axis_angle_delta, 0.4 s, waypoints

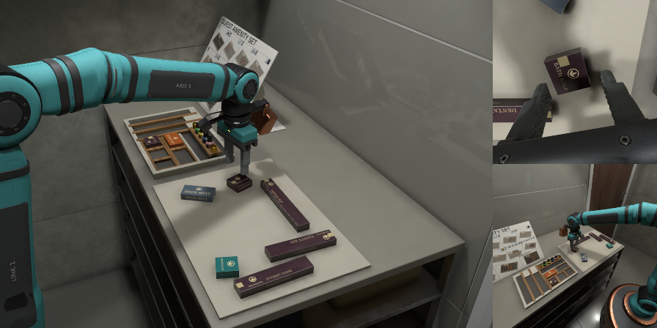R 616 303 72, 0 1 -100, -33 94 1, 55. Camera 310 -718 744, 26 81 -53, 95 -31 1

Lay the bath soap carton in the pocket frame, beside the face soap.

position: 0.4 -0.8 -1.1; rotation: -0.13 -0.08 0.99 3.6
